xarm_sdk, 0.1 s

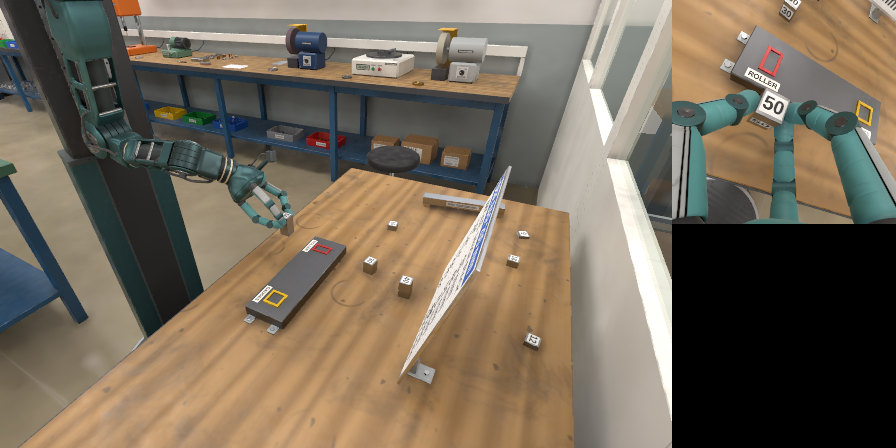R 406 174 94, 73 22 -65, 28 -96 0, 14, tips 0 -32 152, 6 4 151, -5 3 152. Base. Camera 999 -226 540, -60 59 -55, 71 71 -1
arm.set_servo_cartesian([406.4, 174.5, 93.8, -179.6, -49.6, 16.1])
arm.set_gripper_position(79)
arm.move_thumb(0.0, -32.5, 151.9)
arm.move_index(6.1, 3.5, 151.5)
arm.move_middle(-5.3, 3.0, 152.2)
base.move(0.0, 0.0, 0.0)

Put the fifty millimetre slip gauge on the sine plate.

arm.set_servo_cartesian([446.0, 134.8, 93.7, -179.6, -49.6, 16.1])
arm.set_gripper_position(82)
arm.move_thumb(0.0, -19.6, 147.7)
arm.move_index(-10.1, -6.0, 140.3)
arm.move_middle(13.0, -7.6, 139.6)
